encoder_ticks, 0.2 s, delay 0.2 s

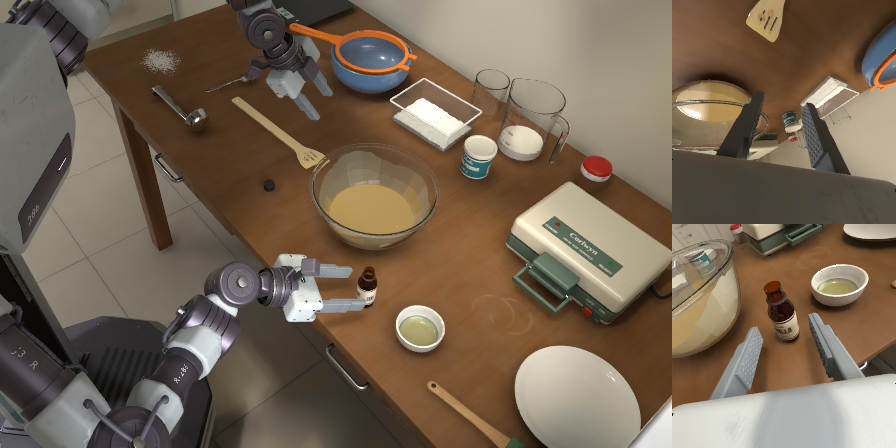R joints 55 29 -93 109 22 -57 -120, 606 14 50, 85 37 -39, 40 -92 0, 61. L joints 128 59 -125 127 -74 -17 129, 505 371 161, 47 18 -87, 33 87 36, 49. Torso joints 622. Camera 590 -590 912, -3 66 -76, 99 10 5
2676,2375,991,3286,2298,1403,683,61,3500,2718,623,3489,1202,1860,3511,49,622

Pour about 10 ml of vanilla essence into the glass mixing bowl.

2671,2378,1218,3363,1766,1305,1001,65,3500,2718,623,3488,1202,1860,3511,49,622
